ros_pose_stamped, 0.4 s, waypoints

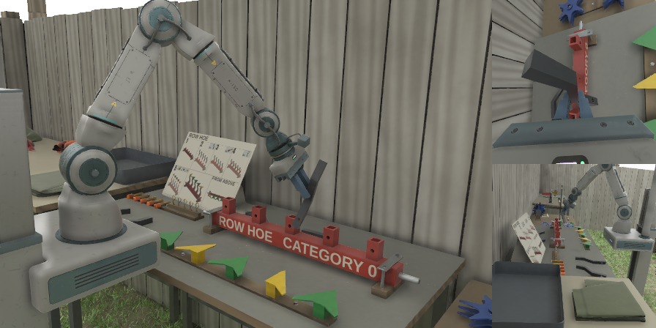R 512 -325 226, 40 -37 -84, -92 -9 -39, 15. Base. Camera -464 -931 552, 75 63 -22, 65 -76 2
pose: {position: {x: 0.5122, y: -0.3254, z: 0.2260}, orientation: {x: -0.682, y: 0.674, z: -0.283, w: 0.008}}
gripper: {position: 0.0151}
base: {forward: 0.0000, left: 0.0000, turn_left: 0.000}

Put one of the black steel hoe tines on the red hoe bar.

pose: {position: {x: 0.5455, y: -0.4853, z: 0.2577}, orientation: {x: -0.536, y: 0.707, z: -0.461, w: -0.033}}
gripper: {position: 0.0000}
